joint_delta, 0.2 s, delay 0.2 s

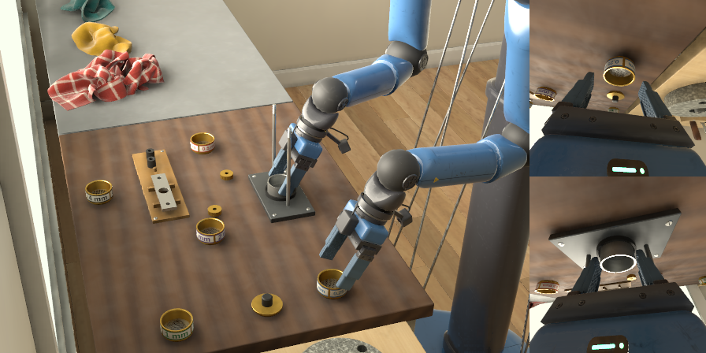R joints -33 -11 113 -16 -79 35, 422 -61 40, 47 -1 -88, 2 100 0, 63. L joints 12 -17 121 7 -76 -13, 424 264 54, 47 -1 -88, 2 100 0, 80. Torso joints 788. Base. Camera 914 1334 1028, -26 -79 -55, -95 31 0

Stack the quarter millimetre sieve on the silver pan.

R499500499499501501500 L499506448501546496460 B500500500
